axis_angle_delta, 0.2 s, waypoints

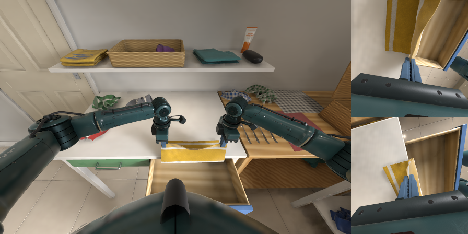R 452 -219 917, -6 0 -100, -100 0 6, 2. L 450 54 915, -6 1 -100, -100 -2 6, 2. Base. Head 0 43. Camera 112 0 1403, 73 0 -68, 0 -100 0

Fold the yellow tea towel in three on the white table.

right position: 2.0 -0.1 -1.0; rotation: -0.15 0.98 -0.15 3.1; gripper: 0.0
left position: 1.8 0.0 -0.9; rotation: 0.00 1.00 0.00 2.7; gripper: 0.0
base: 0.0 0.0 0.0
head: 0.1 -0.2
